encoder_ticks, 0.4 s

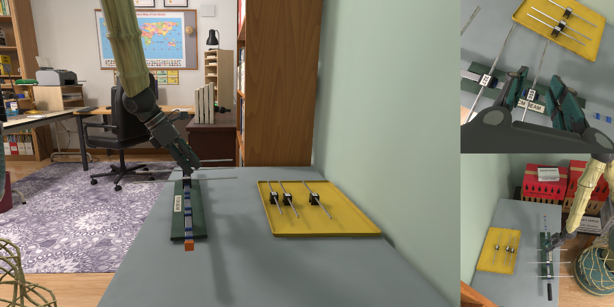R joints 145 8 11 134 51 33 146, 651 -216 138, 54 -20 -82, -34 -94 0, 44. Torso joints 563. Camera 310 -981 383, 52 82 -25, 85 -53 0
3702,2142,2178,3568,2633,2419,3713,44,563

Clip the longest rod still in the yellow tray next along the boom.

3698,2243,2102,3466,2444,2252,3544,44,563
